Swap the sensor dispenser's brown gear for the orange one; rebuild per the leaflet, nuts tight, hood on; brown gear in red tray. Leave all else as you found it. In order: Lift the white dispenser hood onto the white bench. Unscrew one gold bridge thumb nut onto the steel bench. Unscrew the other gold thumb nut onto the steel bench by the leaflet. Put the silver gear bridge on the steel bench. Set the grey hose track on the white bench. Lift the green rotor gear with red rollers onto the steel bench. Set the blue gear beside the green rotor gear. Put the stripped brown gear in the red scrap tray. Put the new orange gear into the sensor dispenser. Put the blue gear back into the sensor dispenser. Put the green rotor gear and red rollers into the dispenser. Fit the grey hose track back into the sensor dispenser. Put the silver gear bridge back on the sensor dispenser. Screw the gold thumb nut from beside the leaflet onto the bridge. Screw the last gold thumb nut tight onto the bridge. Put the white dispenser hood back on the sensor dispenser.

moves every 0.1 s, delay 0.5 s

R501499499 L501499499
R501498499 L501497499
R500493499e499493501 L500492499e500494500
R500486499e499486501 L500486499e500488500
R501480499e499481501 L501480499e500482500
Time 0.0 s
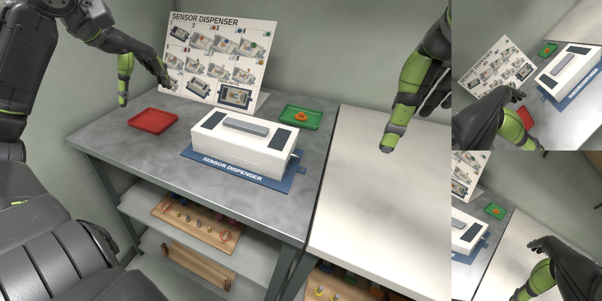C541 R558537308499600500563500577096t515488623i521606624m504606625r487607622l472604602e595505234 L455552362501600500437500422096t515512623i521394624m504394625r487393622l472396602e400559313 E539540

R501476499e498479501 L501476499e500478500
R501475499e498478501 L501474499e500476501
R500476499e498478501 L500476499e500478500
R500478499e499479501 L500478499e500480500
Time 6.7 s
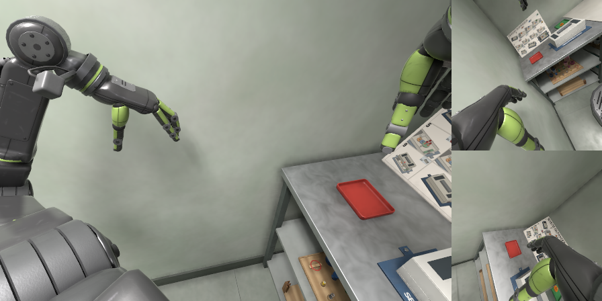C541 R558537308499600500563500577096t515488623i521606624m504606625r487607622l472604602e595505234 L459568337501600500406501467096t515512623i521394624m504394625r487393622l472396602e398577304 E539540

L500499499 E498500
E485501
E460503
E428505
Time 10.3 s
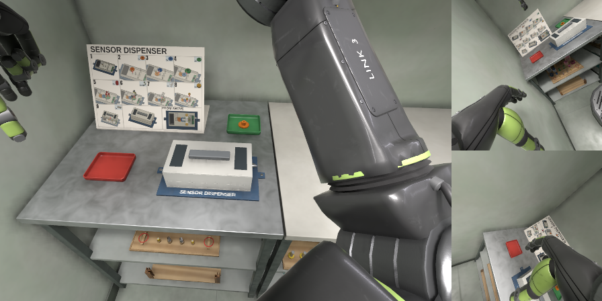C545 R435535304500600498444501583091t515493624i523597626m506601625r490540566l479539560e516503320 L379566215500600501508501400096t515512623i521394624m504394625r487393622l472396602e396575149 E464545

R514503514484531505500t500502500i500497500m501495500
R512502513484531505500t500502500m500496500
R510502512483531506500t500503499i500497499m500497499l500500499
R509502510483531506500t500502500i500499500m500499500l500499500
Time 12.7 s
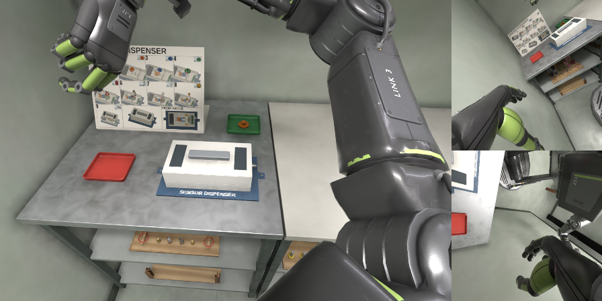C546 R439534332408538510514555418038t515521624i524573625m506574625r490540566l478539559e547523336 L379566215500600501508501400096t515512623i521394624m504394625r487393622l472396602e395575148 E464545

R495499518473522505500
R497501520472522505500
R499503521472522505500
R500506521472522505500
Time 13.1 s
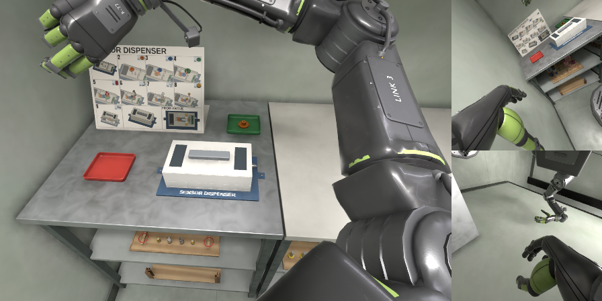C546 R435533338412539526479517404038t515521624i524573625m506574625r490540566l478539559e551527337 L379566215500600501508501400096t515512623i521394624m504394625r487393622l472396602e395575148 E464545

R501508522473522504500
R502511523473522504500
R504514522473522504500
R507518522473523503500
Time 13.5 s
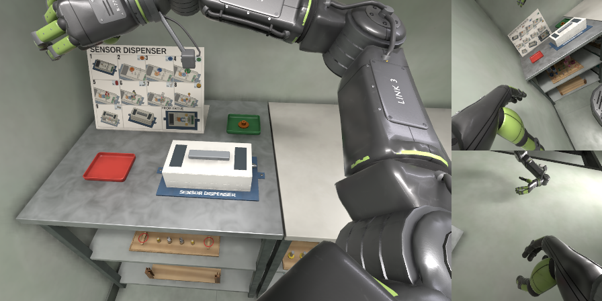C546 R433533345418545536452481414038t515521624i524573625m506574625r490540566l478539559e555528337 L379566215500600501508501400096t515512623i521394624m504394625r487393622l472396602e395575148 E464545

R510521522473523502500
R512525521474524502500e492473488
R515529519474525501500e490477489
R518532517475525500500e490482491
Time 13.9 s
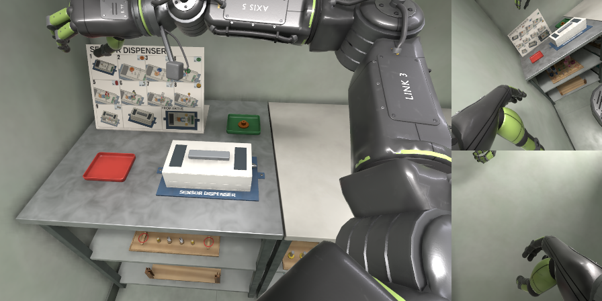C546 R433537357429557540430444456038t515521624i524573625m506574625r490540566l478539559e557524335 L379566215500600501508501400096t515512623i521394624m504394625r487393622l472396602e395575148 E464545

R521534514476526499500e492489495
R524538510477527498500e494495498
R527540506478526496500e497502502
R530542501479526495500e501509505
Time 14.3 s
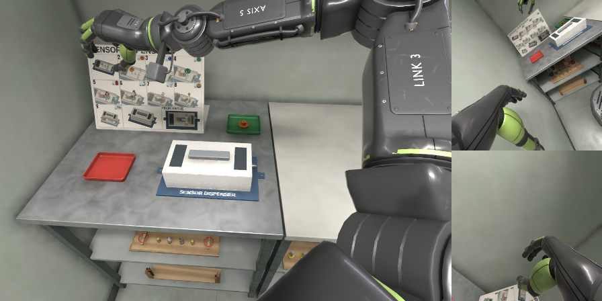C546 R437546365438569537426433500038t515521624i524573625m506574625r490540566l478539559e556512330 L379566215500600501508501400096t515512623i521394624m504394625r487393622l472396602e395575148 E464545

R527534498483521495500e503512506
R516519498491511496500e502508504
hold
hold
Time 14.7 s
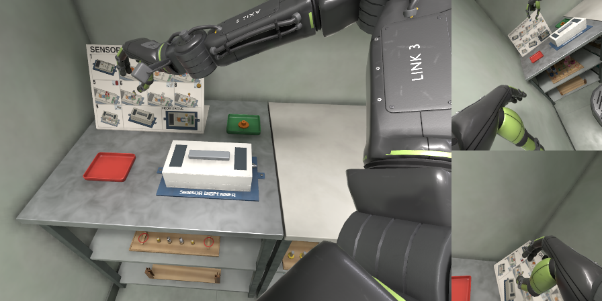C546 R445561372451581530437442552038t515521624i524573625m506574625r490540566l478539559e553508328 L379566215500600501508501400096t515512623i521394624m504394625r487393622l472396602e395575148 E464545

R500499499500500500500
hold
R506505498497503499500e501503502
R520519495491512496500e505511505
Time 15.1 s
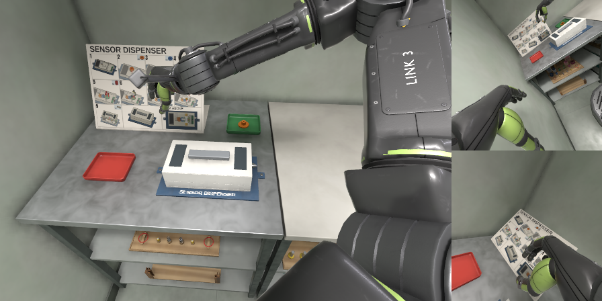C546 R457578372465591521458465584038t515521624i524573625m506574625r490540566l478539559e554512330 L379565215500600501508501400096t515512623i521394624m504394625r487393622l472396602e395575148 E464545

R532530491487520493500e508521509
R538533487487522490500e509526510
R540531484488522489500e508526509
R541527482489521488500e507526508
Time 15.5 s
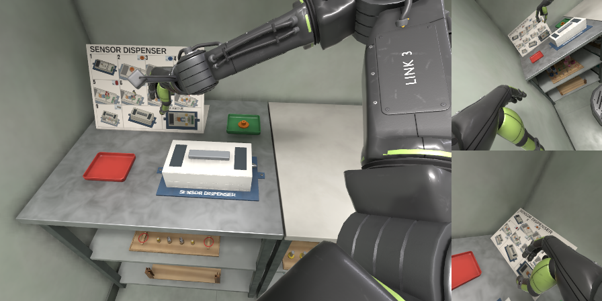C546 R458578372466592520458466584038t515521624i524573625m506574625r490540566l478539559e554512330 L379566215500600501508501400096t515512623i521394624m504394625r487393622l472396602e395575148 E464545

R538522482491518488500e505522506
R530515485493513490500e502512503
R520509490496508493500
R509503495498504497500
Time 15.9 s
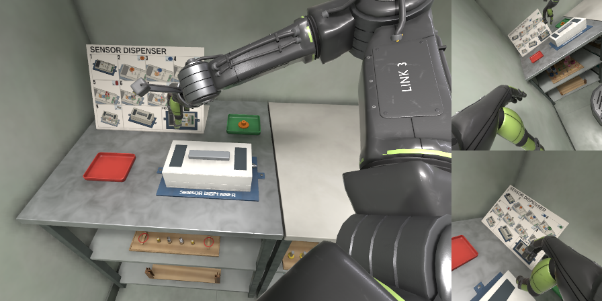C546 R467588368476596513475481595038t515521624i524573625m506574625r490540566l478539559e557520333 L379566215500600501508501400096t515512623i521394624m504394625r487393622l472396602e396575148 E464545

hold
hold
hold
hold
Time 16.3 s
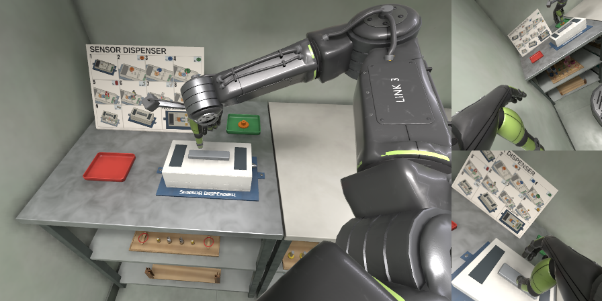C546 R486599359497600502503498600038t515521624i524573625m506574625r490540566l478539559e560528336 L379566215500600501508501400096t515512623i521394624m504394625r487393622l472396602e395575148 E464545

hold
hold
hold
hold
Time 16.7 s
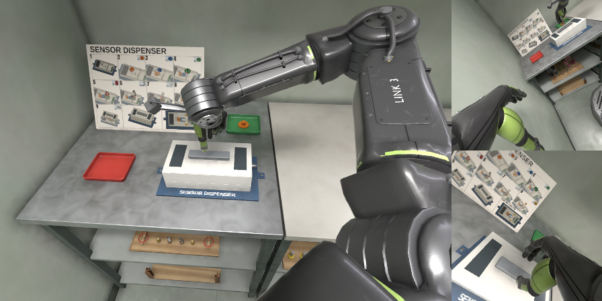C546 R488600358500600500507500600038t515521624i524573625m506574625r490540566l478539559e560528336 L379566215500600501508501400096t515512623i521394624m504394625r487393622l472396602e395575148 E464545

R502499500
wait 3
R502506499
R503512497
R504515496500501500500
R504513497
R503512498
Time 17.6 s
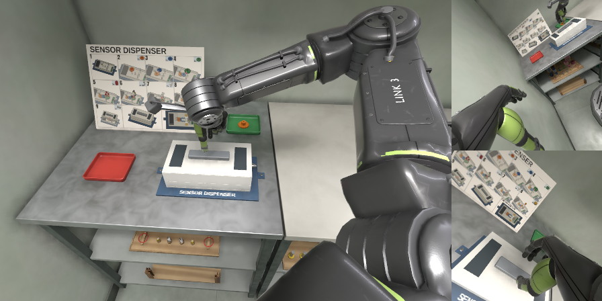C546 R488600358500600500507500600038t515521624i524573625m506574625r490540566l478539559e560528336 L379566215500600501508501400096t515512623i521394624m504394625r487393622l472396602e395575148 E464545

R502512499
R501511500
R500509500
R500505500
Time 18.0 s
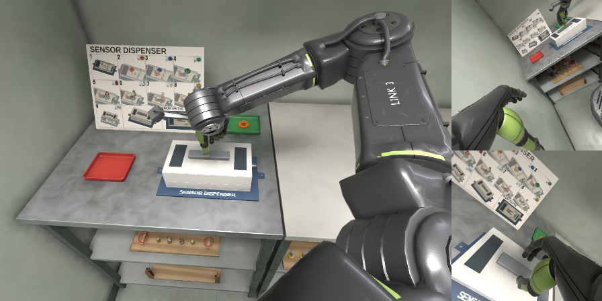C546 R489605357500600500507500600038t515521624i524573625m506574625r490540566l478539559e559530336 L379566215500600501508501400096t515512623i521394624m504394625r487393622l472396602e395575148 E464545

hold
hold
hold
R501501500
